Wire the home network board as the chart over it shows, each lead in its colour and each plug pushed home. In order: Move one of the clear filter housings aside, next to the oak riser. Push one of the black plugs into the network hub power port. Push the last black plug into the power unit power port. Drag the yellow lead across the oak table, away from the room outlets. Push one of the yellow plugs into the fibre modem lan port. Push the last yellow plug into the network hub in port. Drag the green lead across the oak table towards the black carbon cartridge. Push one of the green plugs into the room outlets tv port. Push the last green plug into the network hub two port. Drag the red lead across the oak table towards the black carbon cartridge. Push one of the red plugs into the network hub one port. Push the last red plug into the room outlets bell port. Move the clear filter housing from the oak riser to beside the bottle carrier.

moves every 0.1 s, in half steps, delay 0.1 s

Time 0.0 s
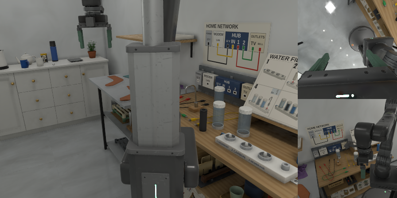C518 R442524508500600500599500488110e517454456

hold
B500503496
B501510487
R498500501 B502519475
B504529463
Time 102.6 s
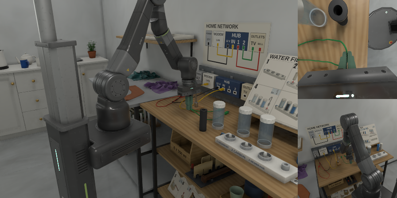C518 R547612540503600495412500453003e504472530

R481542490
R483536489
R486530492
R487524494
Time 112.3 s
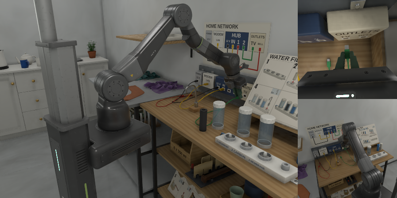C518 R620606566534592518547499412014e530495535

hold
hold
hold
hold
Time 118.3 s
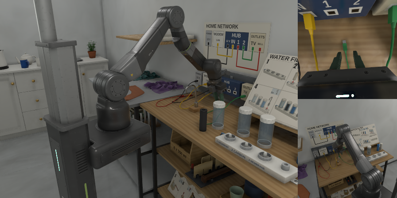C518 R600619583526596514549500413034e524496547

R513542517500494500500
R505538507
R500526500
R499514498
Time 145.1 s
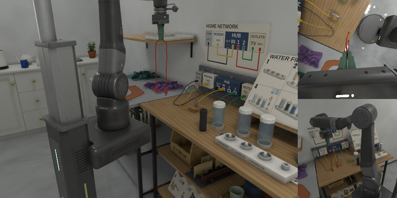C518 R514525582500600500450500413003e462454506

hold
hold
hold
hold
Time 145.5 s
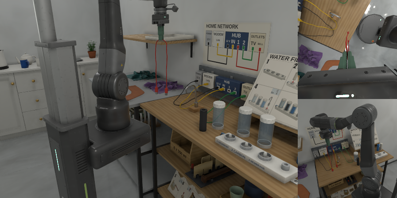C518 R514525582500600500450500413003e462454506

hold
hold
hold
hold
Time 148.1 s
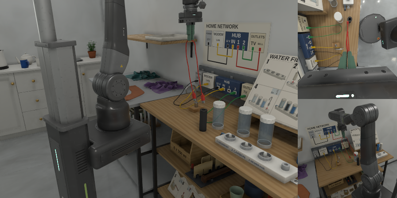C518 R551524551502600496415500447003e472455506

R588500525500508500500
R585502534500506500500
R582504542
R580502547499502498500
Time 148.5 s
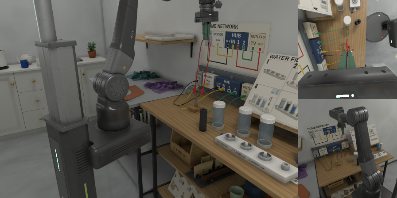C518 R571524557501600496412499453003e488461517

R576504549
R571508548
R563514543
R554520535
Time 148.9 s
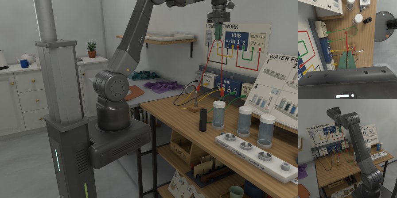C518 R589526567502600495411499454003e505472529

R543526529
R535532525
R526540518
R515546511
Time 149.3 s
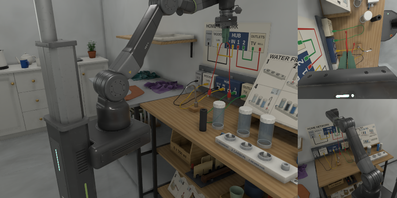C518 R599532575502600495411499454003e515482536

R504552505
R493560498
R482562492
R474562486
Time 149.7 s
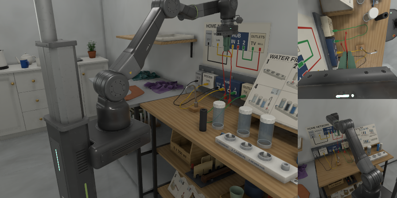C518 R601544576502600495411500454003e517484538

R465560481
R459560477
R453556473
R448554470
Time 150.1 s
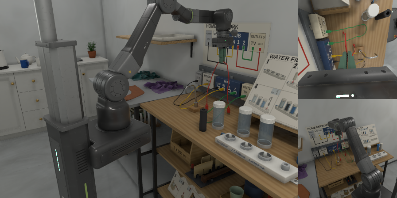C518 R595558572502600495411500454003e512479535

R443552468
R441550467
R438550466
R437550464
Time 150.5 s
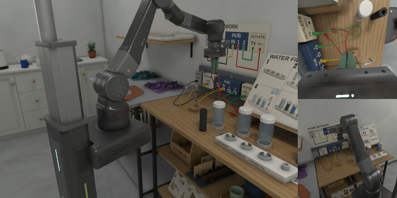C518 R583570565502600495411500454003e506473531

R437552464503500501500
R437554464
R439554463
R442556466
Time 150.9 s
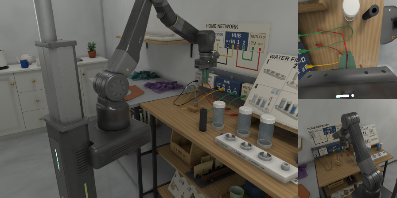C518 R569583557502600497411500454003e501469527

R447558466
R449558468
R453558471
R456558474
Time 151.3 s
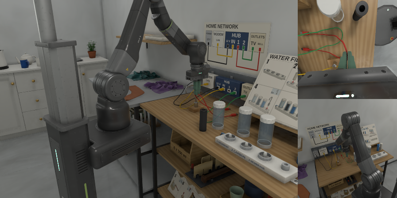C518 R558596550502600497411500454003e499469527

R461558476503502501500
R464556479
R469556480
R472554483
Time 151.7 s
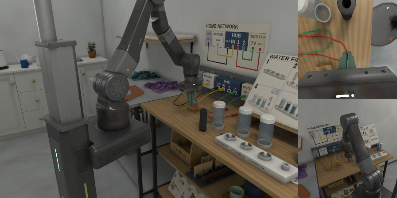C518 R549609545501600498411500455003e503471530

R475548486
R481542488
R483536489
R486532490
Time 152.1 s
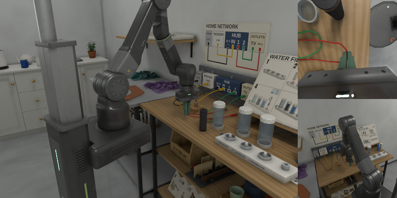C518 R544620542501600498411500455003e508476535

R489526493
R490520495
R492512496
R495506498
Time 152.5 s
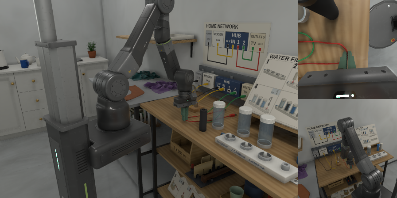C518 R542626540501600498411500455003e511480538

R497502497
hold
hold
hold
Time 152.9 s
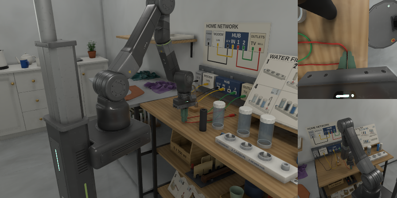C518 R541627540501600498411500455003e512481539

R498498501502500499525
hold
hold
R499500498
hold
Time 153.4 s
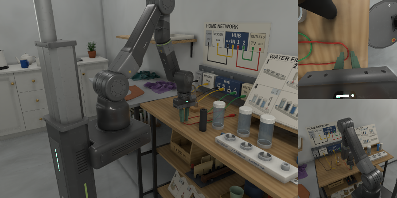C518 R541627540501600498411500455028e512481538

hold
R497494499
R497486499500498500500
R497472499498494501500
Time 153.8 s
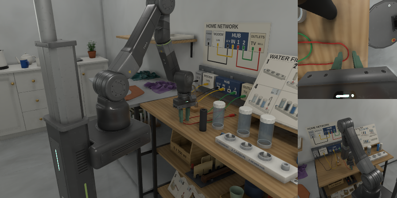C518 R541627540501600498411500455028e512481538

R500456500497490499500
R510438505497480497503
R519422510494470496500
R530418517492460495505
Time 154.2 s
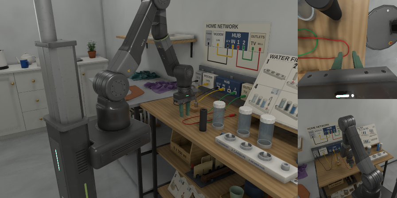C518 R542618540502600497415500447028e505474534

R538424522491452493500
R549438529493446492506
R555454533492442490500
R558468536493442488500
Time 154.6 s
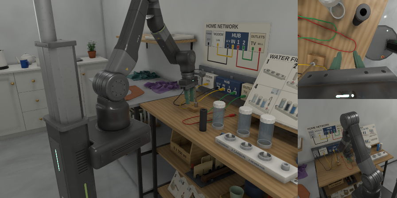C518 R551601545510599493439500421034e497468528

R562480539495440487500
R563486543495440487500
R564488545497440486500
R564488545501440485500
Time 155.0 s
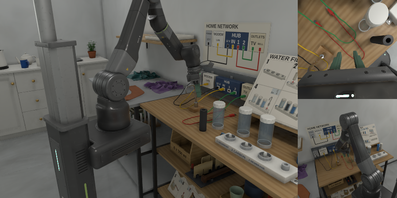C518 R564596554521598495481500402034e498469530

R564488545501440485500
R562492547501446487500
R561498550503454490500
R563508553504464492500
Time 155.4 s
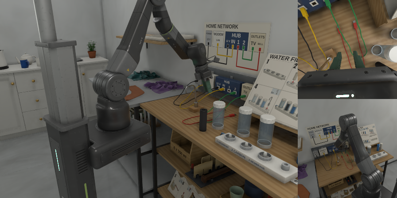C518 R579594565531595507525500403034e503473532

R562518558504476492500
R555524556502486495500
R546526549
R533522537
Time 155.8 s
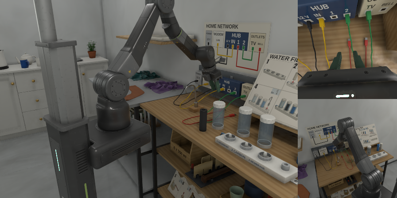C518 R592598577533593516544500410034e512481539

R522514524
R511506513
hold
hold
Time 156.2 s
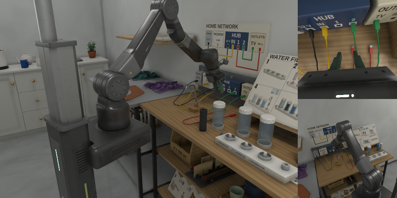C518 R598602584533593516544500410034e516487543

hold
hold
R499512498499498503500
R499530498498498507500
R502552493497498510500
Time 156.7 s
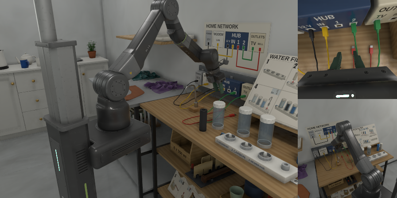C518 R598603584532593516545500410034e517488543

R504566488495498508500
R509570478496500506500
R513566472
R509558478
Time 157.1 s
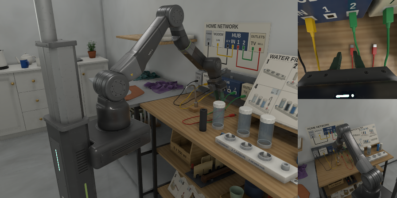C518 R600617581526596513545500411034e524496546

R503550486
R500534494
R499518498
R498506501
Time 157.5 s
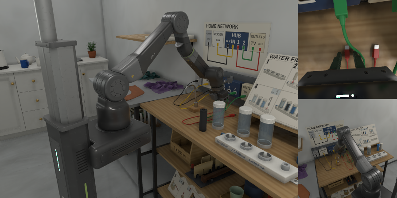C518 R601628578526596513545500411034e529503547

hold
hold
R499498498500500500466
hold
hold
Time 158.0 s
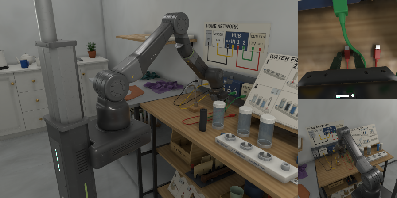C518 R601629578526596513545500411034e529503547

hold
hold
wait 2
R497490499
R497478499
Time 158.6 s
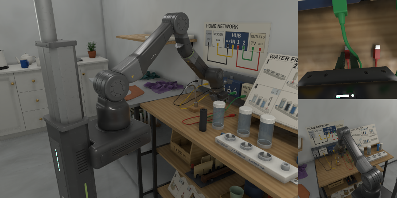C518 R601629578526596513545500411014e529503547

R497462499
R498450501
R500454500
R500468500
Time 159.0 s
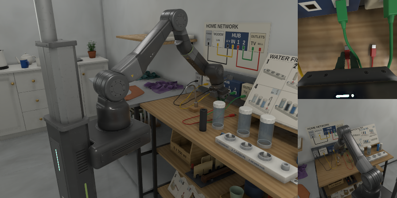C518 R601622578526596513545500411014e527499546

R499484498
R497494499
hold
hold
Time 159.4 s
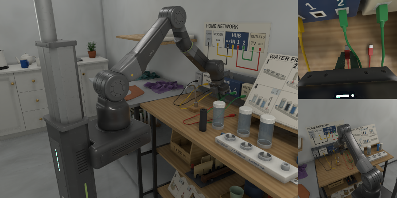C518 R601618578526596513545500411014e525496544

R500492506
R502484512
R504474522500498500500
R507466529
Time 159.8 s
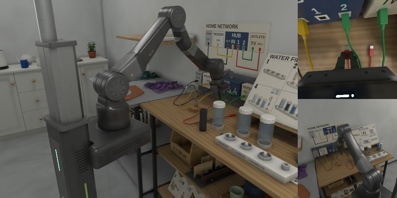C518 R602616580526596513545500411014e525496545

R510462539500498500500
R512462543500496500500
R513468540
R512478532
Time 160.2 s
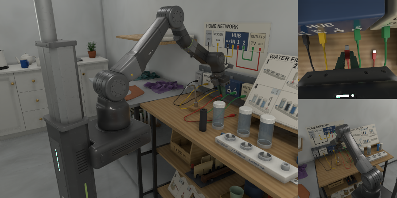C518 R604608588525596514547500412014e523496547

R508486522
R503492514
hold
hold
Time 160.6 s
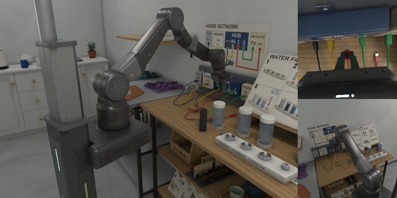C518 R606606593525596514547500412014e523498549

R499498498
hold
R500498500
R508500504
R513500506501500497500
R517498506
R519496510
